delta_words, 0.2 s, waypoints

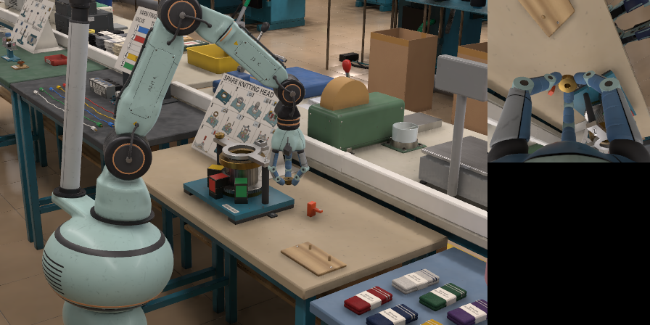R 117 768 1902, 1 100 -1, -83 1 56, 23, tips 0 -21 146, 16 9 146, -18 10 146. Base. Camera 937, 0 35 94, 100 0 0

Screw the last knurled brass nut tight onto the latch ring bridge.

R left 18 up 21 away 50 ccw 18 tipleft 1 close 15t500514494i485491492m517489491 B500500500
